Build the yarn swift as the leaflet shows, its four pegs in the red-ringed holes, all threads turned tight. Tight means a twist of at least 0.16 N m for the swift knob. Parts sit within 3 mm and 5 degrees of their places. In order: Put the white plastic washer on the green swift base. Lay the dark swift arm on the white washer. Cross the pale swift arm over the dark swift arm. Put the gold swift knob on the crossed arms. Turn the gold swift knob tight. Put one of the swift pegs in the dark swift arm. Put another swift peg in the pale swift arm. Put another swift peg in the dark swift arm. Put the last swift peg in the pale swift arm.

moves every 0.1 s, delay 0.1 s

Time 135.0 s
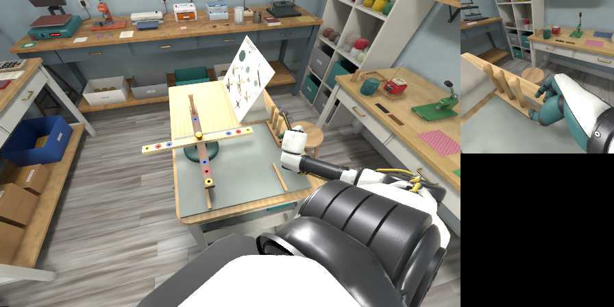C552 R558653394471579555588500548017t515525624i515570625m506544574r490540566l478539560e593597290 E463552

R497500503
R495502508
R491504513
R489505516
R489504515
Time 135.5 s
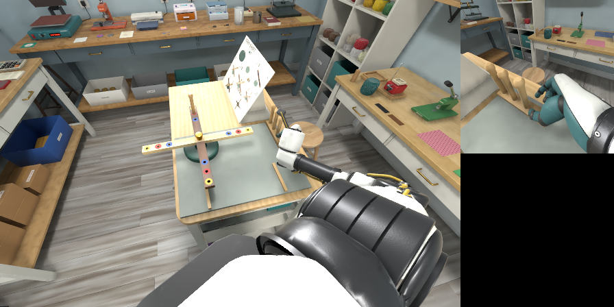C552 R556655398471579554588500548017t515525624i515570625m506544574r490540566l478539560e586606290 E463552

R492503512
R495501507
hold
hold
hold
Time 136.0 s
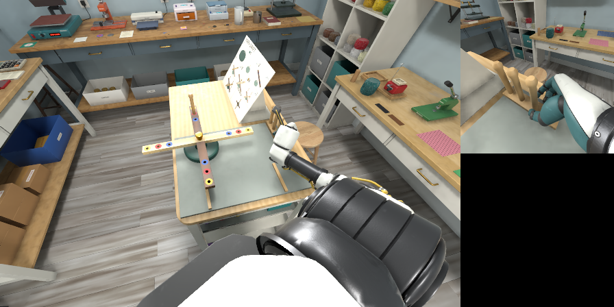C552 R554656402471579554588500548017t515525624i515570625m506544574r490540566l478539560e581610291 E463552

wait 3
Rt500504501i500495500
hold
Rt500504500i500495500
Rt500506500i500494500
Ri500495500
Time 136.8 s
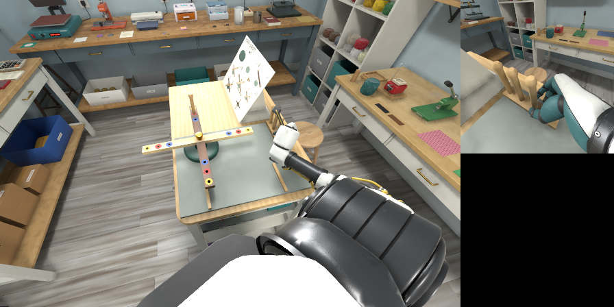C552 R554656402471579555588500548010t515529625i515564626m506544574r490540566l478539560e581610291 E463552

Rt500504500i501494500
Rt500505500i501494500
Rt500503499i500497499
Rt501508497i501493497m500500498r500500498l501500499
Rt501512496i502489496m500500497r500500497l501500497
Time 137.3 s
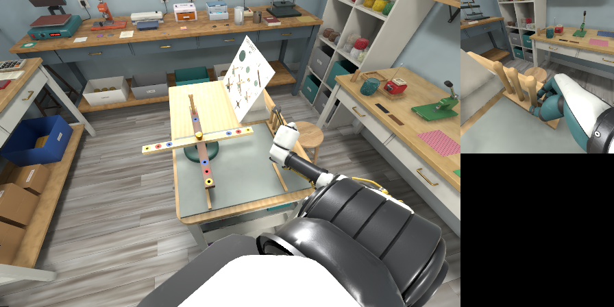C552 R554656402471579555588500548004t515533625i516560626m506544574r490540566l479539560e581610291 E463552

R499496500t501512496i502489496
R498490500m500500497r500500497
R495482499500498500500m500500497r500500497l501500497
R489475496499495500500m500500497
R479471493499491500500m500500497r500500497
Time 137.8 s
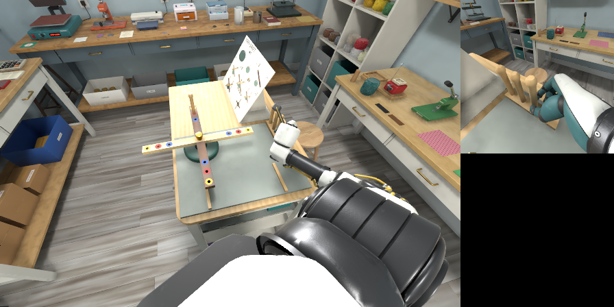C552 R552650401469579553586500551003t515534624i516560625m506544569r490540561l479539555e585606292 E463552

R467470490500486500500m500500497r500500497l500500498
R458473487500483500500
R454477486500481500500m500500497r500501497l500501498
R452479486500480500500
R452482486500479500500
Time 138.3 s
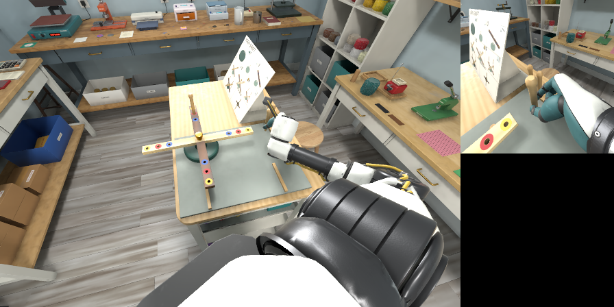C552 R533639395456579543570500572003t515534624i516560625m506544565r491540558l479540552e589599294 E463552

R451483487500479500500t502511497m500501498r499501499l500501499
R450484487500480500500
R448485488500480500500
R446486488500479500500m500500499r500502499l500501499
R445488489500479500500
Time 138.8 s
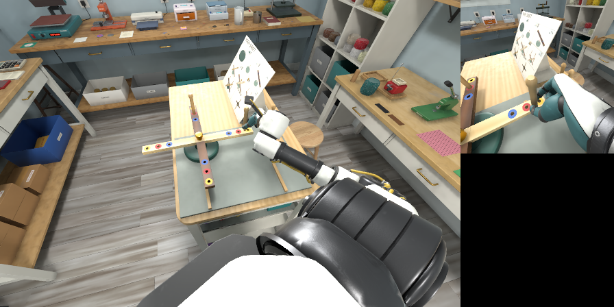C552 R506631388443579523538500592004t515534624i516560625m506545563r490542556l478542551e578611294 E463552

R444489490500479500500
R444491491500480500500
R443492491500480500500
R444494492500480500500
R444495492500479500500
